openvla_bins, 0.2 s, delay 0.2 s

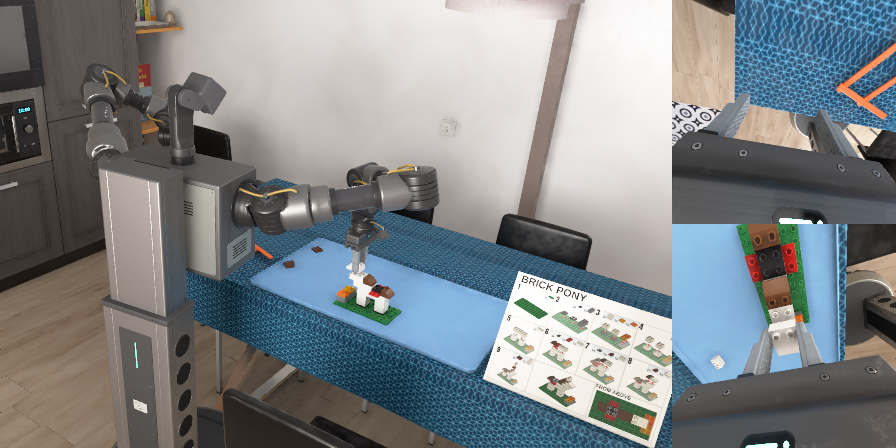R 70 126 1884, -6 91 41, -55 31 -78, 30. L -581 -116 2201, -7 91 41, 83 28 -48, 85. Base. Camera 1025, 7 -91 -41

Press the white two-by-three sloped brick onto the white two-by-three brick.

128 128 128 128 128 128 45 128 128 128 128 128 128 197 128 128 128
